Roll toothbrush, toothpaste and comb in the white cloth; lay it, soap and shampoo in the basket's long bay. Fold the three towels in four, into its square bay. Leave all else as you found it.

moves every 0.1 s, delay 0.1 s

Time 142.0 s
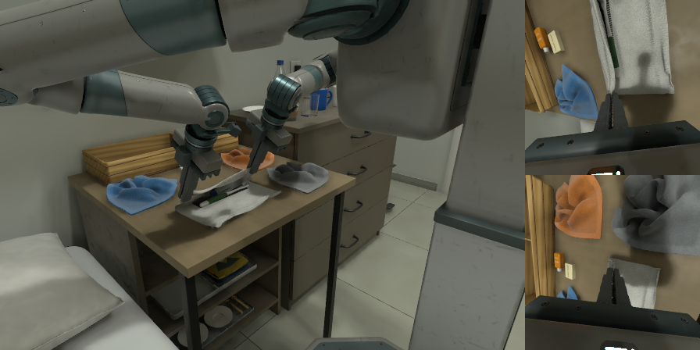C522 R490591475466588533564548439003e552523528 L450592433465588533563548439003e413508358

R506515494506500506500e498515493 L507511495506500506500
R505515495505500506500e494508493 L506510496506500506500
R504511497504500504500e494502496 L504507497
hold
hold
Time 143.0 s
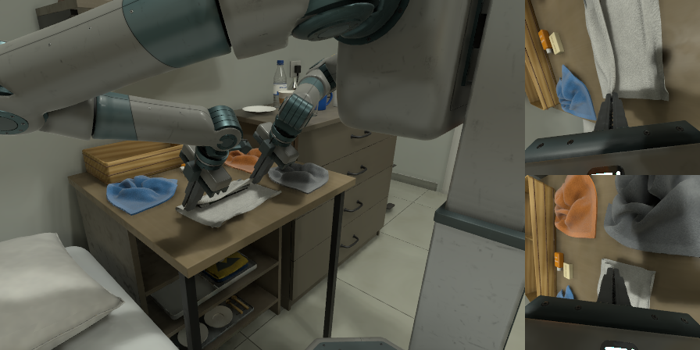C522 R491596474460583539560556443009e550526525 L451597432460583539560556443013e415515357

L499500502500500500497
hold
R501499500500500501512 L501498500500500501514
hold
hold
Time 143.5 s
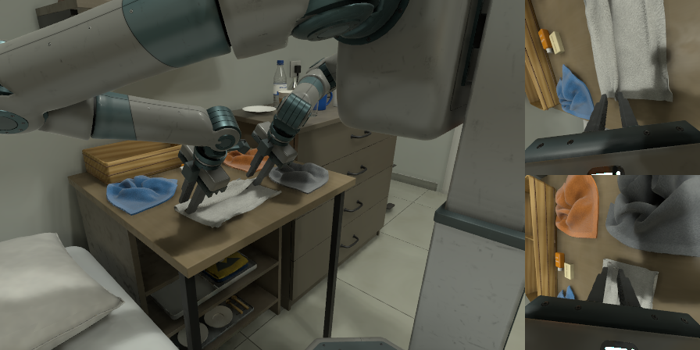C522 R491596475459583539560556443024e550526526 L451597432459583539560556443024e415515357

R501498500500500500500 L502499500500500500500
R502497500 L502498499
R504492498498500498500 L504492497498500498500
R506486495497500496503 L506486495497500496500e496484502
R509481492495500495500 L509480493496500495500
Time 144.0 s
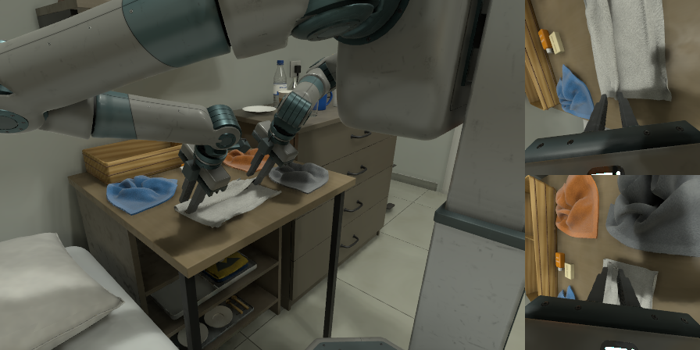C522 R491595474460584538560555442025e550526526 L451596432460584538561555442024e415515357

R511480490495500494500 L511480490495500494500
R514486489493499493500 L514485488493499493500
R515492488492498490500 L517492486491498490500
R517497489490498489500 L520497485490497489500
R517499490490497488500 L522499484489497488500
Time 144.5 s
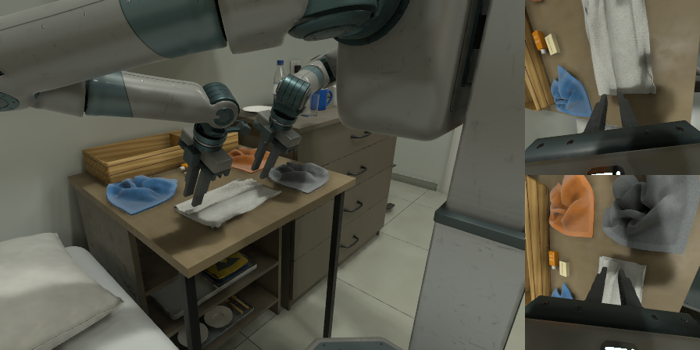C522 R497589470470591528567541438027e550521528 L457590427471591528567541438024e413507358

R518500490489497488500 L523499485490497488500
R517500491489497488497 L522499485490497487500
R516502492490497488500 L520501487490497488500
R514504493491497489500 L518503488490497489500
R513508493491497490500 L516508489491497490500
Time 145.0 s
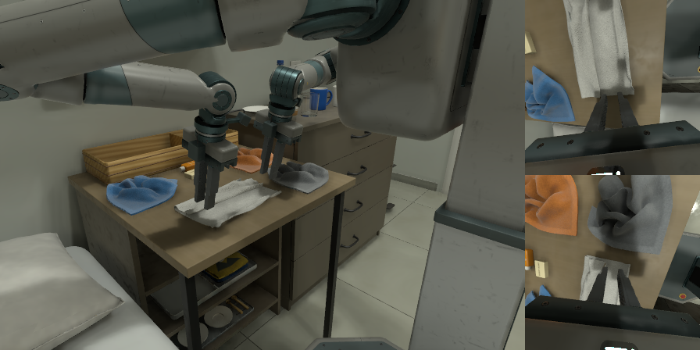C522 R503590467484598515575521437024e554519531 L465590421485598515575521437024e412505358

R512512494491497490500 L514511490491497490500
R511515494491497490500 L514515491491497490500
R509516495491497491500 L512516493492497491500e501503505
R506512496494498494500 L509513495494498493500
R504507498
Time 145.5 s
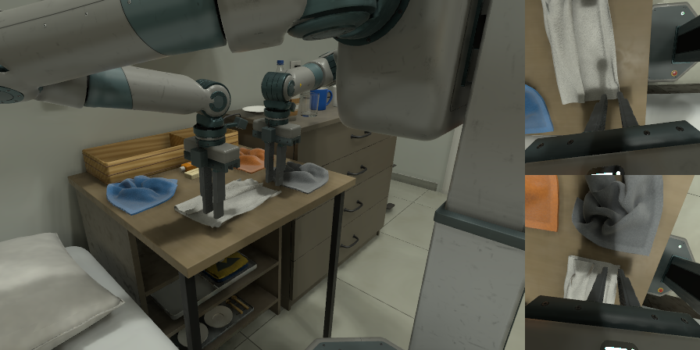C522 R507595464498600502579502439024e557520532 L470596418498600502579503439024e413506360

R502502499499500499500
hold
hold
R501499500
R502501498500500500503 L503501498500500501503
R505505495 L507505495
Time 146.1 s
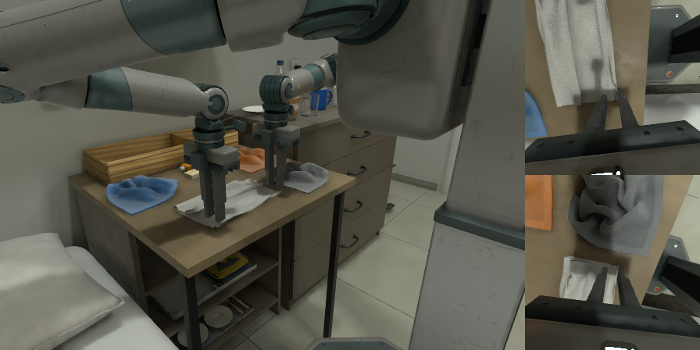C522 R507597464500600500579500439024e558521532 L471597417500600500579500439027e413506361

R506509494 L509508493
R505511496 L507510495
R503511498e500504498 L504510498
R501511499 L502510499
R501509499 L501508499
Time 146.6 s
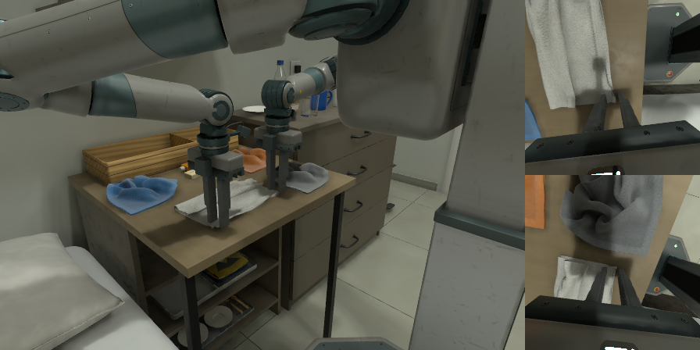C522 R509600463500600500579500439027e558523531 L473600416500600500579500439027e413509361

hold
hold
L501500500
hold
hold
R500501501500500500497 L499500501500500500497
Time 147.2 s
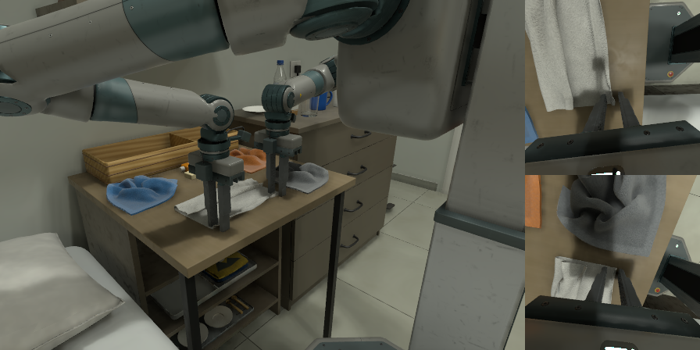C522 R508602462500600500579500439027e558524531 L473602416500600500579500439027e414510361

R498501502 L498500502
R497501503500500500497 L497500503500500499497
R497501503 L497500503
R497501503500500500497 L497500503500500500497
R497501503 L497500503
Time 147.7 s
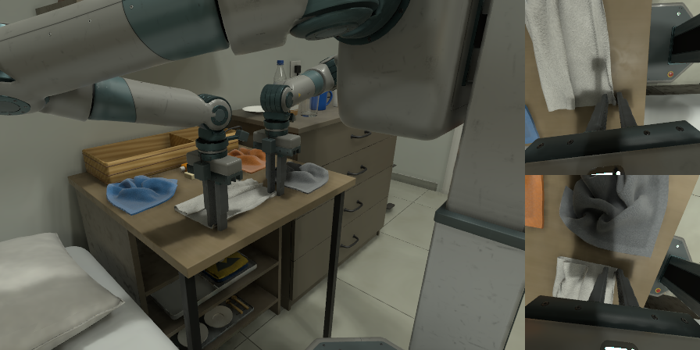C522 R507602463500600500579500439018e558524531 L472602416500600500579500439018e413510361

R498501503500500500497 L497500503500500500497
R498500502
R499500501500500500497 L499500502500500500497
hold
R501500500500500500497 L501500500500500500497
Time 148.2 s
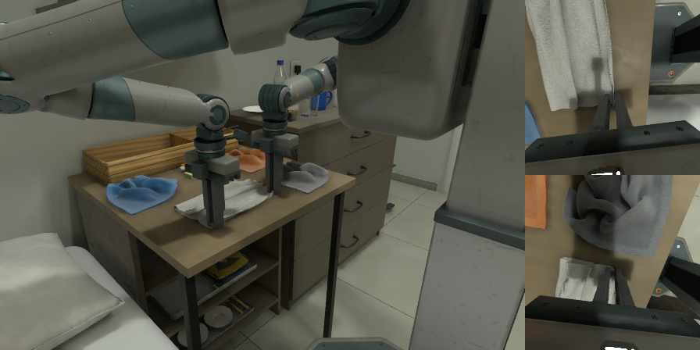C522 R506602464500600500579500439012e557523531 L471602417500600500579500439012e413509361

hold
R501500500500500500497 L501500500500500500497
hold
L500500500500500500497
hold
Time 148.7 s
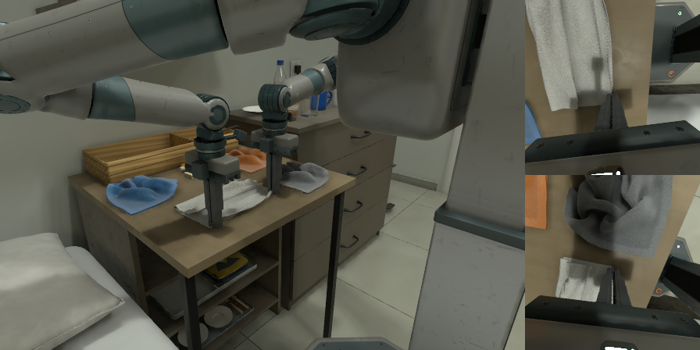C522 R506602464500600500579500439004e557523531 L471602417500600500579500439002e413509361

hold
L501500500500500500507
hold
hold
R500500500
hold
L500500500
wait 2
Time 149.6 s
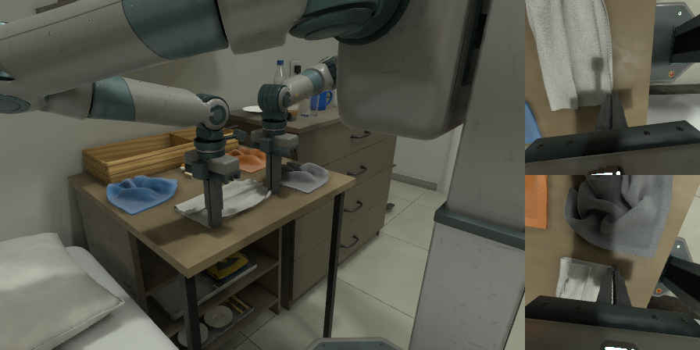C522 R506602464500600500579500439004e557523531 L470602417500600500580500439002e413509361

hold
R501493501499501500500 L500491501500501500500
R500486502 L499483502
R499480503499501499500 L498475504500502499500
R497477504499501499500 L496472505499502499500
R495476506498502498500 L492469508498502498500
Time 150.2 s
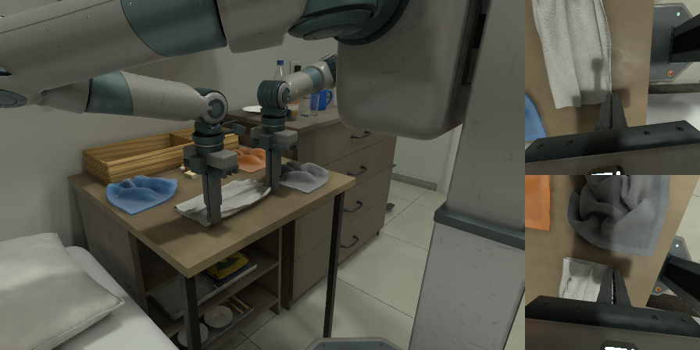C522 R506598465500600499579499438003e557520532 L470597418501600500579499438002e412505360

R492474509497503497500 L489467511497502497500
R488474512497503497500 L485467516497503497500
R486476514497503496500 L481468519497503497500
R483479517497503496500 L478473522496503496500e498476508
R481483519496503495500 L475478525496503495500e499479510
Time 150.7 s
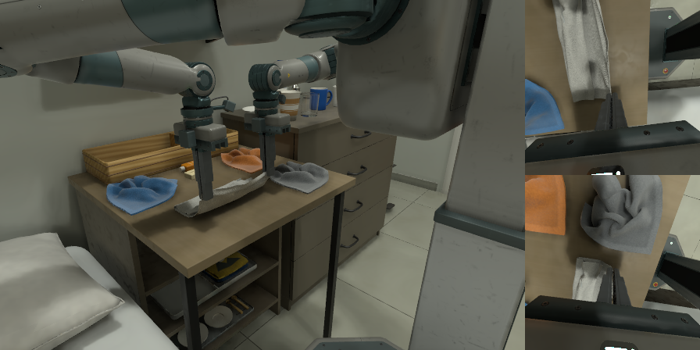C522 R502589469504600496577494436004e557515534 L465585423504600496576495436002e411496361

R479487521495503495500 L473483527495503495500
R478491522495503495500 L471488529495503495500
R477495522495503495500 L470495529496503495500
R478500521496503495500 L470501529496503495500
R480505520496503495500 L472507527496503495500
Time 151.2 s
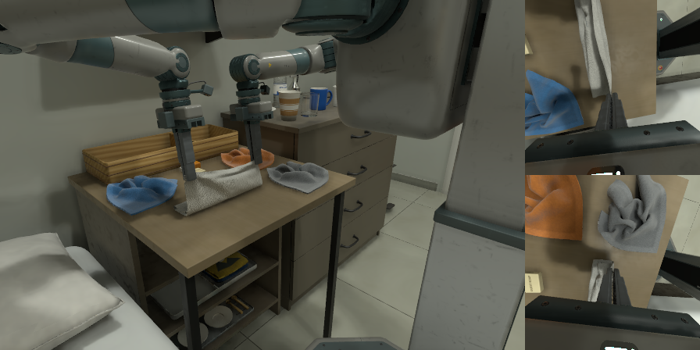C522 R492584478512599488572483433004e554510533 L452579435512599488572483433002e412491368

R481508518496503495500 L474511525496503495500
R484511516496503494500 L478517522496503495500
R487514513496503494500 L481521519496503495500
R490517510496503494500 L485525515496503494500
R493518508496503495500 L489526511496502495500
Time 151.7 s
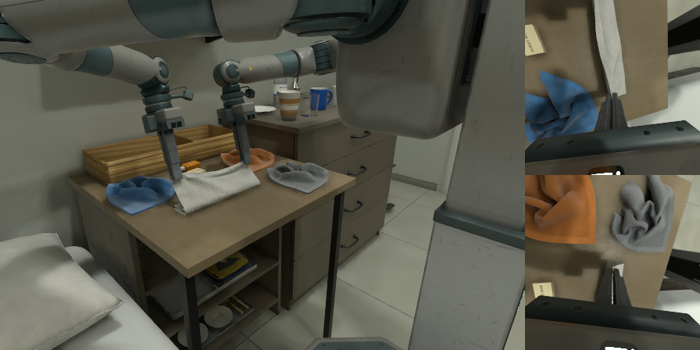C522 R485588485520596481568473432004e549513530 L441585445520596481567473431002e414496378

R495518506496502496500 L493525507496502496500e508516521
R497516504497501497500 L497522503497501497500
R498515503498500498500 L500519501
R499513502498500498500 L501518499498500498500
R499513500 L501516499
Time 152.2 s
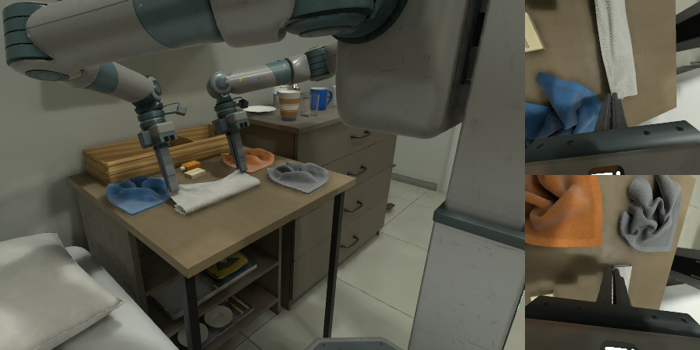C522 R482595488525594476564465432004e546517527 L439595448525594476564466432002e416502384

R500511500499500499500 L500514500498500498500
R500508500499500499500 L501509500
hold
hold
hold
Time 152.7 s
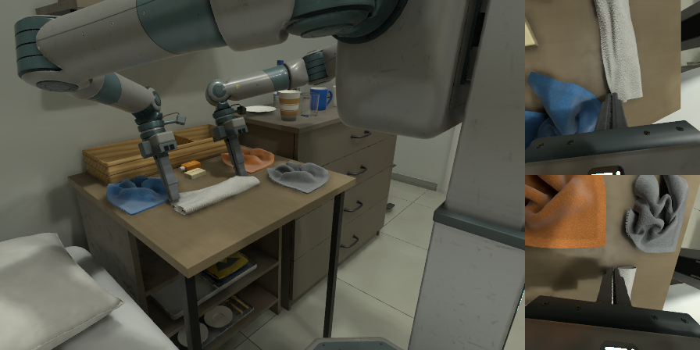C522 R482599488527593474564463432004e545519525 L439600448527593474563463432002e417505386

hold
hold
R501499500500500500514 L500499500500500500516
hold
hold
hold
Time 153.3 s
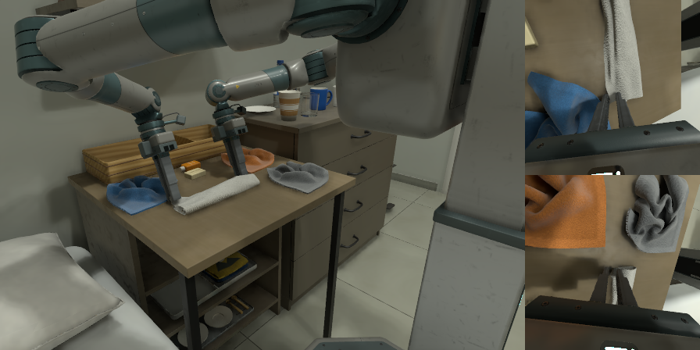C522 R482599488527593474564463432018e545519525 L439600448527593474564463432018e417505386

R501498500500500500504 L501498500500500500504
R501496500 L501496500
R500492501501500501500 L500492500501500501500
R499486502502500503500 L499487501502499503500
R498482503504499505504 L499482501504499505504
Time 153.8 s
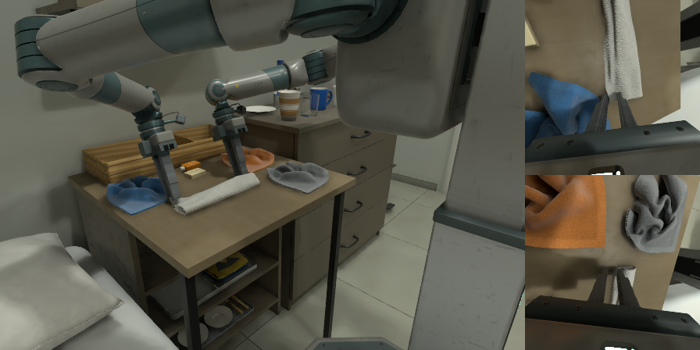C522 R482599488527593474564463432022e545518525 L439599448527593475563463432022e417505385

R498479502505499506500 L499480502504499506500
R501481499506498507520 L502481499506499507520
R505484495507498508500 L507484494507498508500e493485483
R511489491509498510520 L514488486509498509520e492486476
R515493486510499510500 L519490481510498510500e492487472
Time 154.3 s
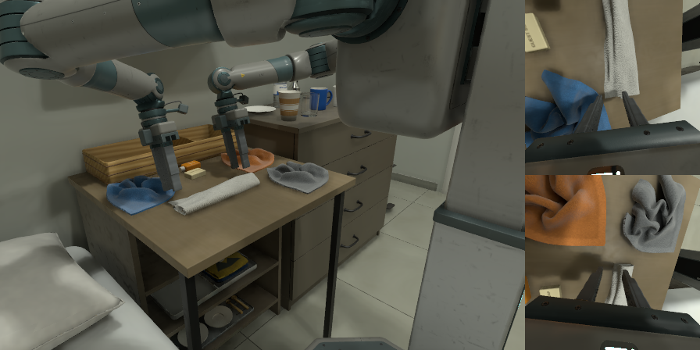C522 R482591488518597483568475431061e549513530 L439592447518597483568475431061e414498378

R517496484509499510506 L521494480510499510506
R515499485508499509500 L520498482509499509500
R513503488507498509506 L517503485508499508506
R511508490507498508500e507502503 L514508487507498508500
R509508492506499506500 L511508490505498506500
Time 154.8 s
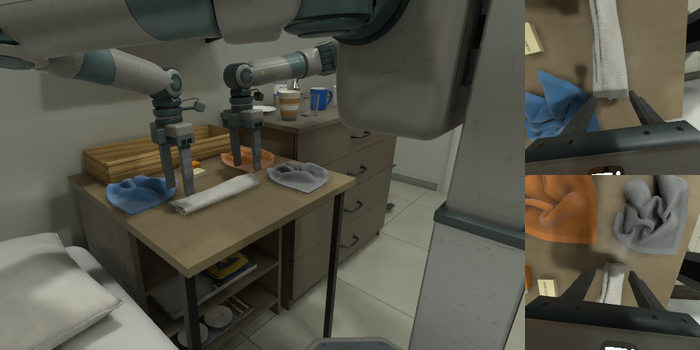C522 R487590483506600495571492430078e554512533 L446591441505600495571493430078e412496369

L507506494503499504500
R503501498501500502500
L501500499
hold
hold
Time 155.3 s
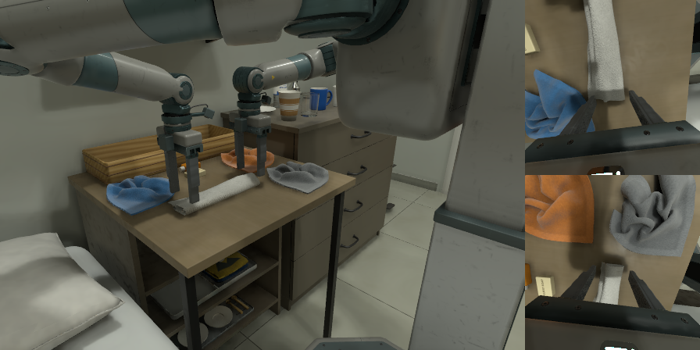C522 R489592481500600500572500431078e555513533 L448593438500600500573500431078e412497367

hold
R501500499
hold
R501501499
hold
hold
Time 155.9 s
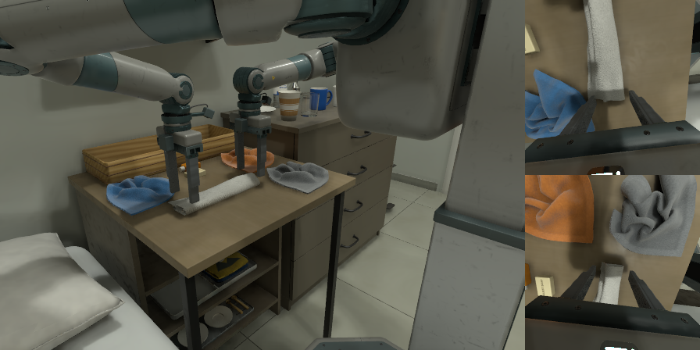C522 R489593481500600500572500431078e555513533 L448593438500600500573500431078e412497367

hold
R501510499 L501510500
R502521500 L501520500
R502525500 L502525499
R501521500501500500497 L501520500500500500497
R500514500501500500497 L501513500500500500497
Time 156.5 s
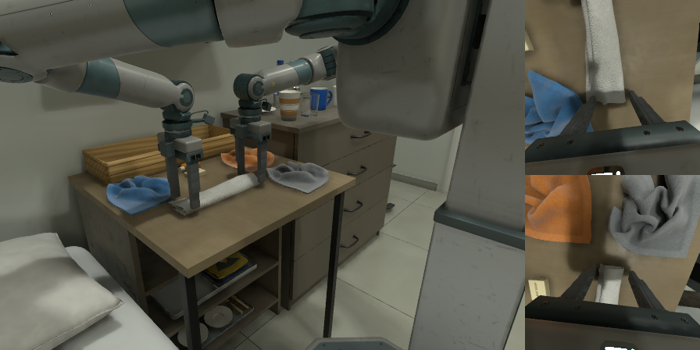C522 R489599481500600500572500431078e556517532 L448599438500600500573500431077e413501368

R501510499 L501508500
L501504500
hold
hold
hold
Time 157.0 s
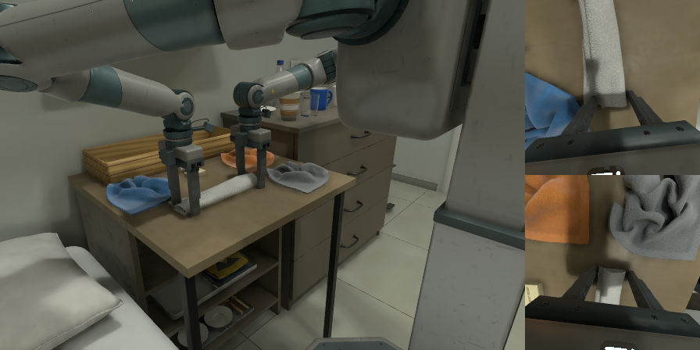C522 R489602481500600500572500431075e555519532 L448602438500600500573500431075e413503368

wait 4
R501498500
hold
hold
hold
R501499500500500500494 L501499499500500500494
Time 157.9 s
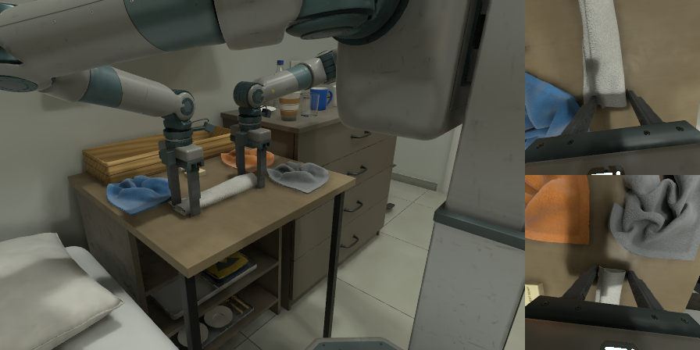C522 R489602481500600500572500431075e555519532 L448602438500600500573500431075e413503368

hold
hold
L501499500
hold
hold
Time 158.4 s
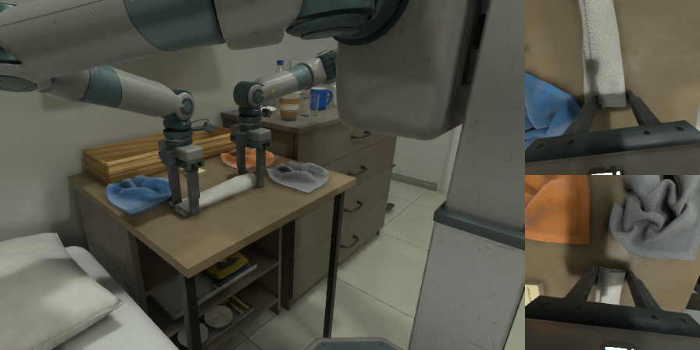C522 R489602481500600500572500431069e555519532 L448602438500600500573500431069e413503368

R500499499500500500494 L501499500500500500494
hold
R501499499500500500496 L502499500500500500494
hold
hold
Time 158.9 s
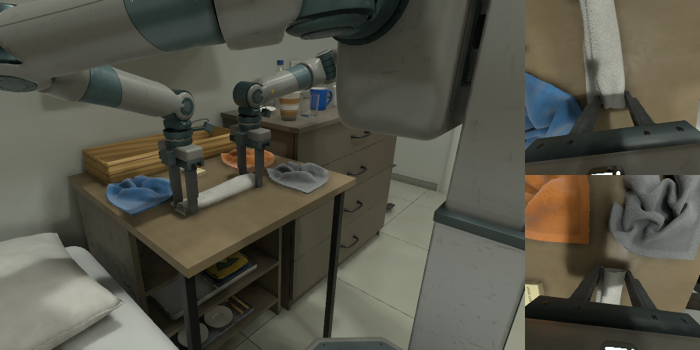C522 R489602481500600500572500431059e555519532 L449602438500600500573500431057e413503368

hold
R501499500500500500494 L501499500500500500494
hold
R500499499500500500496
hold
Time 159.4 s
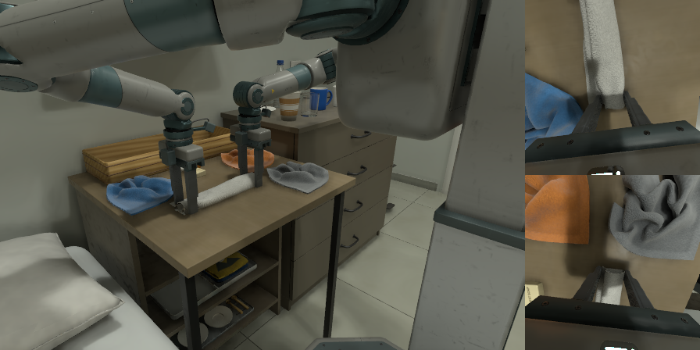C522 R489602481500600500572500431049e555519532 L449602438500600500573500431051e413503368

hold
hold
hold
hold
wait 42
R501499500500500501494 L501500499501500500494
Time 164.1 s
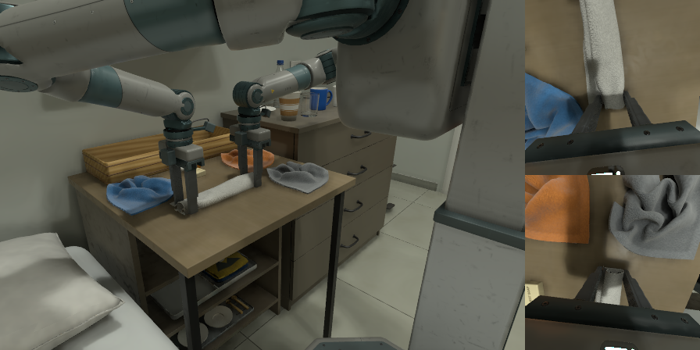C522 R489602481500600500572500431049e555519531 L449602438500600500573500431051e413503368

hold
R501499500500500500497 L501499499500500500495
L501499500
R501500499500500500494 L501499500500500500494
hold
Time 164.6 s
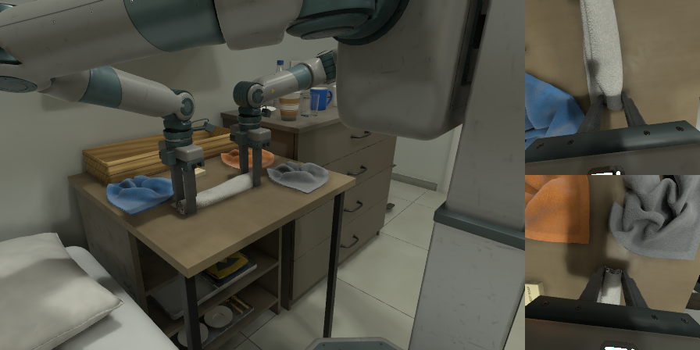C522 R489602481500600500572500431040e555519532 L449602438500600500573500431040e413503368

R501499499500500500497 L502499500500500500497
hold
R501499500500500500494 L501499500500500501494
hold
R501499500500500500497
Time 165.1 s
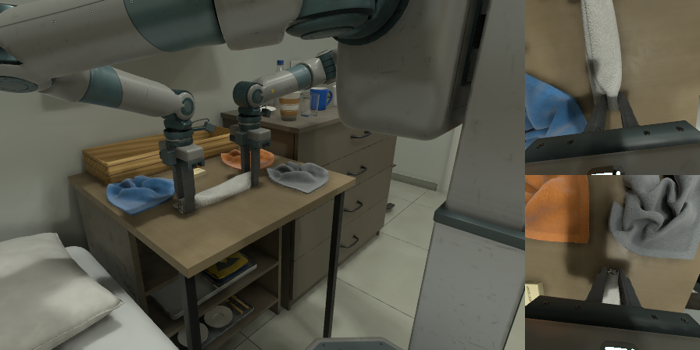C522 R489602481500600500572500431025e555519531 L449602438500600500573500431025e413503368

L501499499500500500500
hold
hold
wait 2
R501500500500500501503
hold
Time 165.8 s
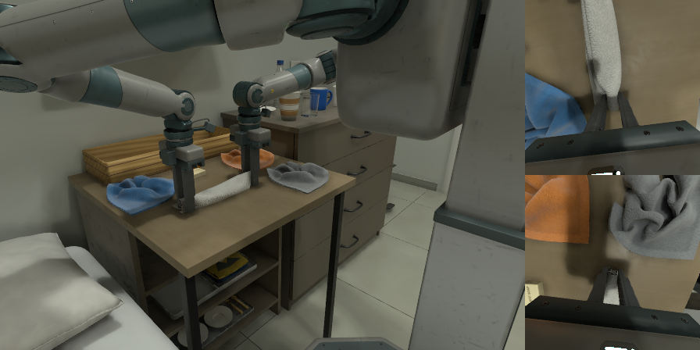C522 R489602481500600500572500431023e555519531 L449602438500600500573500431025e413503368

hold
R501499499500500500497
L501499500
hold
hold
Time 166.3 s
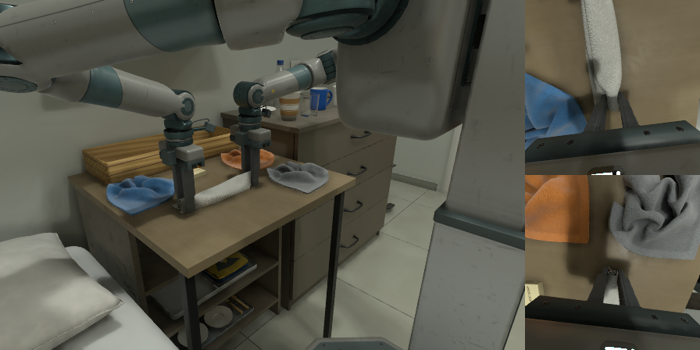C522 R489602481500600500572500431023e555519532 L449602438500600500573500431025e413503368

hold
hold
R501499500500500500503
hold
R501499500500500500497
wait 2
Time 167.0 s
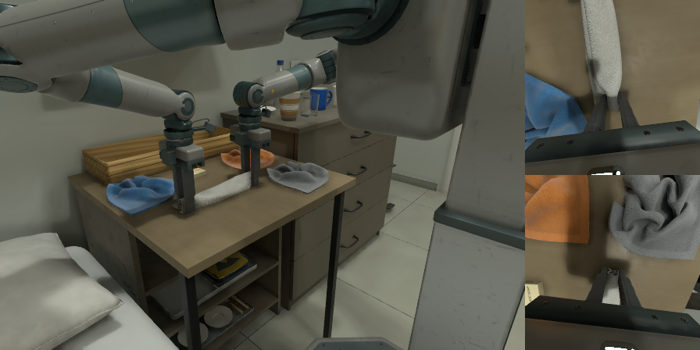C522 R489602481500600500572500431023e555519532 L449602438500600500573500431025e413503368

hold
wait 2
R501499500500500500503
hold
hold
R501499499500500500497
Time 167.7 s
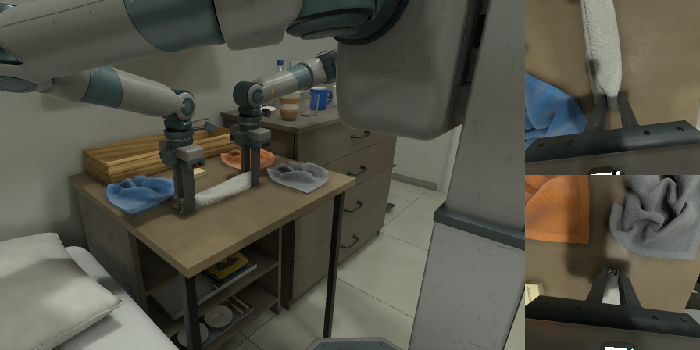C522 R489602481500600500572500431026e555519532 L449602438500600500573500431025e413503368

hold
hold
hold
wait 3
R501499500500500500503
hold
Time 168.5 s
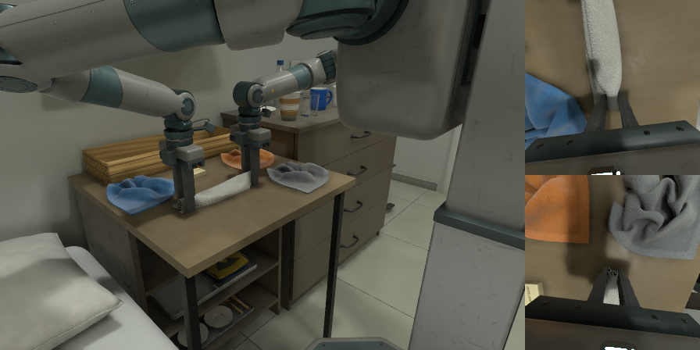C522 R489602481500600500572500431024e555519531 L449602438500600500573500431025e413503368

R501499500500500500497
hold
hold
hold
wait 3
R501500500500500500503
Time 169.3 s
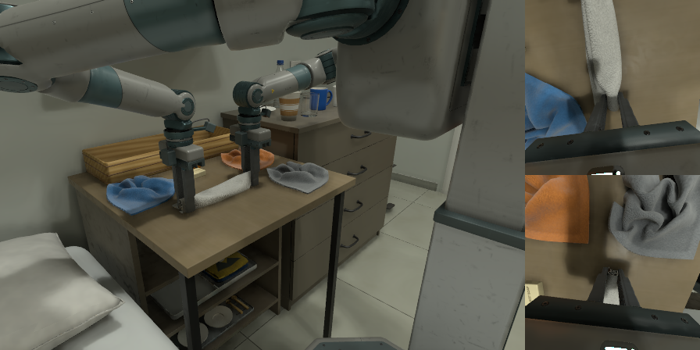C522 R489602481500600500572500431023e555519531 L449602438500600500573500431025e413503368

hold
R501500500500500500497
hold
hold
hold
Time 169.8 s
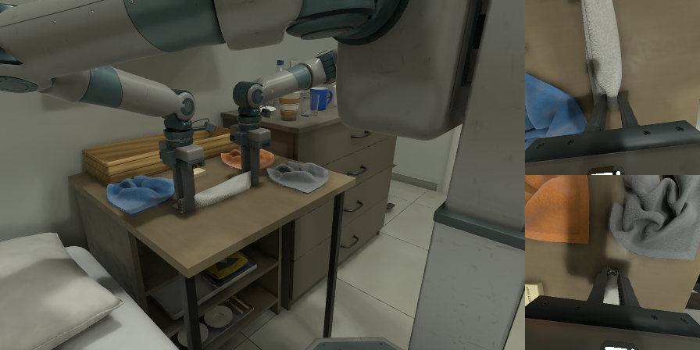C522 R489602481500600500572500431023e555519531 L449602438500600500573500431025e413503368

R501499499500500501494 L501499500500500500494
hold
L501499500500500500496
hold
hold
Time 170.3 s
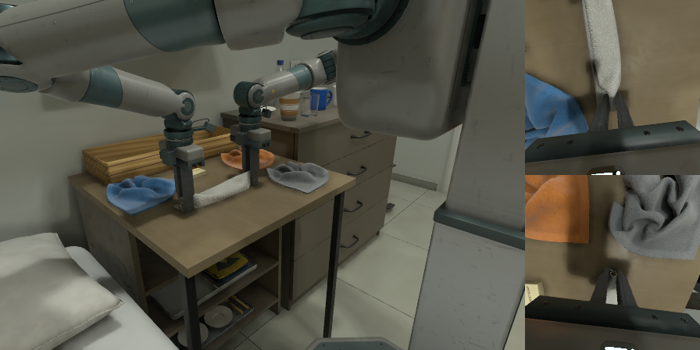C522 R489602481500600500572500431017e555519532 L449602438500600500573500431015e413503368

hold
R501499500
hold
hold
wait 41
R501499500500500500494 L501500499500500500495
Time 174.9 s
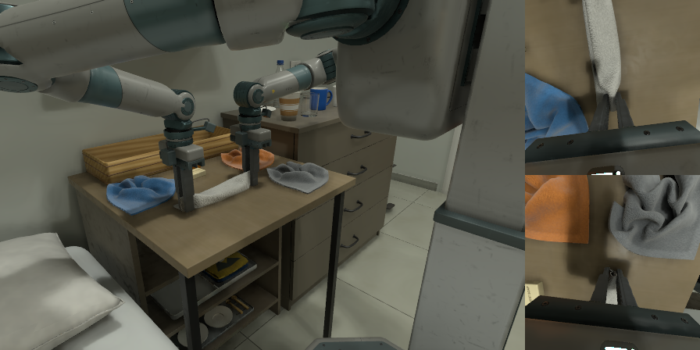C522 R489602481500600500572500431017e556519532 L449602438500600500573500431015e413503368

hold
R501499500500500500497 L501499499500500500496
L501499500500500500497
hold
R501500500
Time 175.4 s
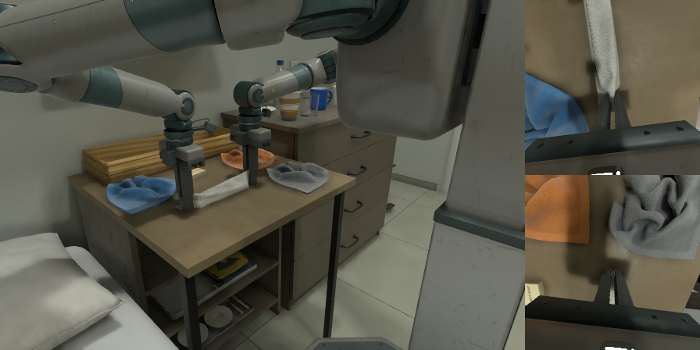C522 R489602481500600500572500431009e555519532 L449602438500600500573500431009e413503368

R501500500500500500497 L501500499500500501497
R501500499500500500504
hold
R501500500500500500504
hold
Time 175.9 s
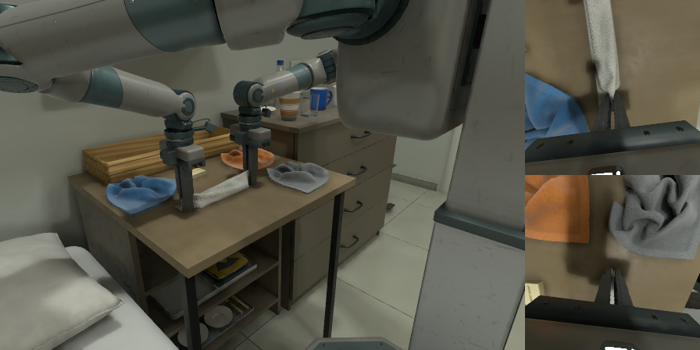C522 R489602480500600500572500431007e555519532 L449602438500600501573501431007e413503368

L501499499
hold
hold
hold
R501496500501500500500 L500495500
R501491500 L500490500
